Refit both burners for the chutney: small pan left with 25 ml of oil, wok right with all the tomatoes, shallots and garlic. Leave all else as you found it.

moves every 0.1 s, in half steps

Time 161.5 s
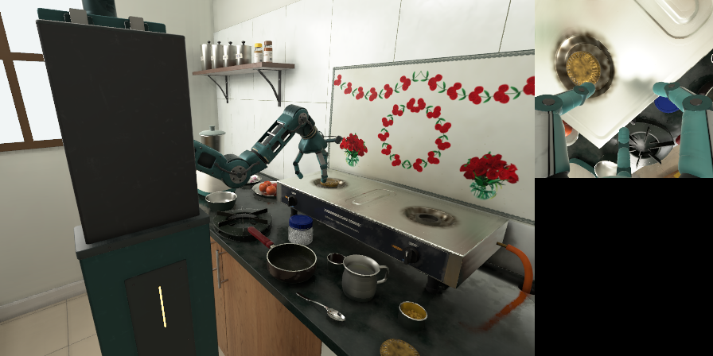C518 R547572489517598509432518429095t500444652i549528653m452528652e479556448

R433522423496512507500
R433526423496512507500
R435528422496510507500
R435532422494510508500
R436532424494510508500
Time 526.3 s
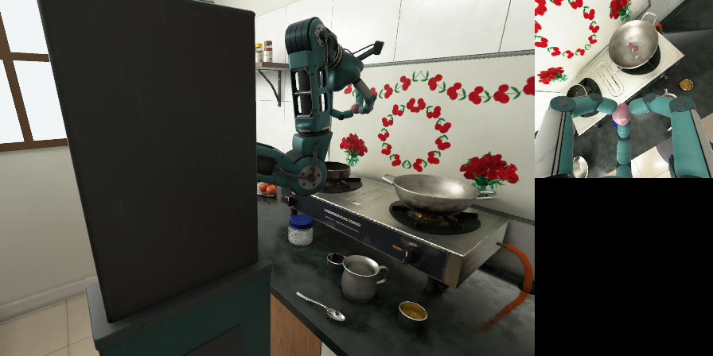C518 R562512423553580529459554427020t500481635i515508636m484509636e524541394

Rt500504498i500497499m504495497 B490500500
Ri500497499m504495497 B495500500
Ri500497499m504495497
Ri500497499m505495497
Ri500497499m505495497
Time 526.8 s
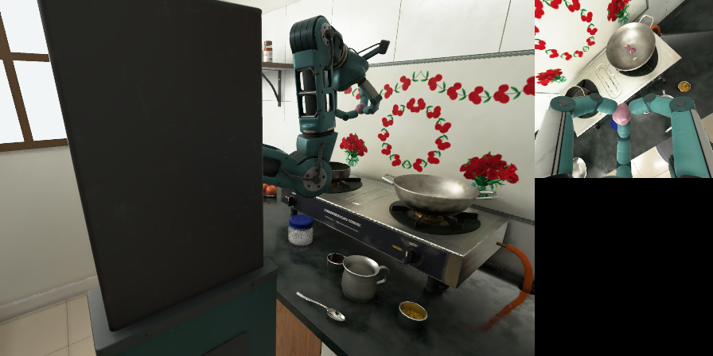C518 R563512422553580529459554427020t500481635i515508636m484510636e526541392

Ri500497500m505495497
Ri500497499m505495496
Ri500497499m505495496
Ri500497499m505495496
Ri500497500m505495497
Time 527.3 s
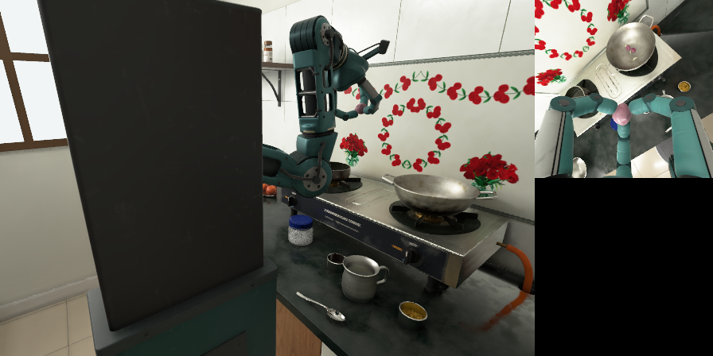C518 R563512421553580529459554427020t500481635i515508636m484509636e526541392

Ri500497500m504495497
Ri500497500m504495497
R513510501500502500500i500497499m505495497
R530528504502506501500i500497499m505495497
R551548511504508501500i500497499m505495497
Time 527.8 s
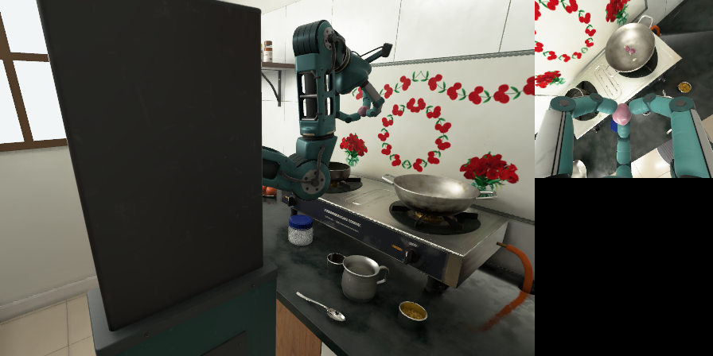C518 R566514422553580528457554428020t500481635i515508636m483510636e525544392

R570564512504512501500i500497499m505495496
R580572513505514503500i499496499m505494496
R582572513505514503500i499496498m506494495
R580574513504514501500t500505497i498495498m506493495
R580574513506514500500i498495498m507493495
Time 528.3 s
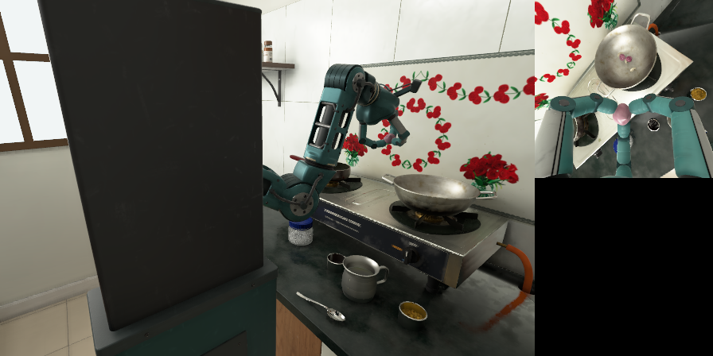C518 R586533425554580525447555435020t500481635i514508636m484509636e519556391

R578570512506514500500i498495498m506493495
R573566511504512499500i498495498m506493495
R561556510504510499500i498495498m506493495
R543540507504508499500i498496498m506493495
R528524503504506499500i498496498m506493495
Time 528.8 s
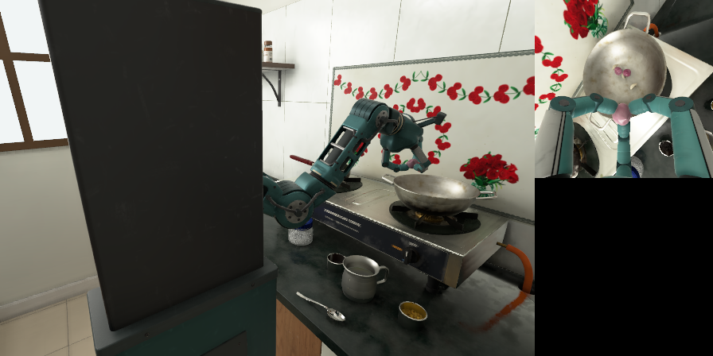C518 R604549428555580523440557443019t500481635i514508636m484509636e517559391

R517512502i498496498m506493495
R509506502t500503498i500497499m504495497
Ri500497499m504495497
R500500500i500497499m504495497
Ri500497499m504495497
